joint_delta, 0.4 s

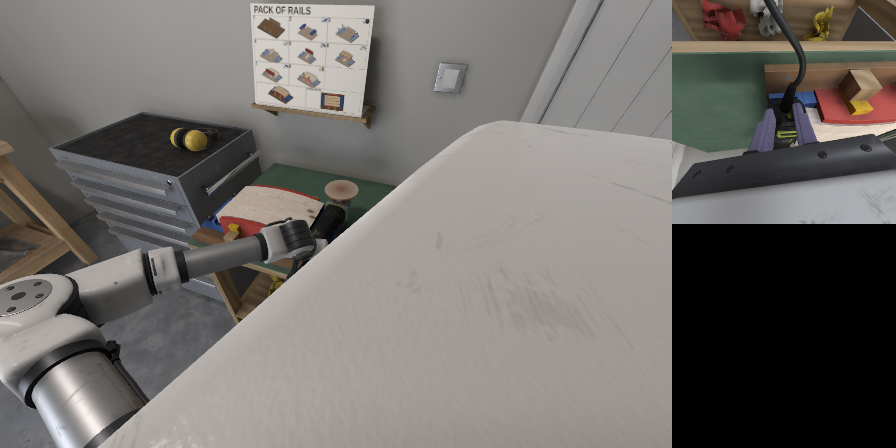R joints -11 94 102 120 123 60 -64, 587 -411 100, 31 -45 -84, 83 55 1, 26. Torso joints 666. Base. Head -52 42. Camera 222 -66 664, 46 -59 -67, -79 -62 0

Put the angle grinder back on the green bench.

R523542452437352489651544 B500500500
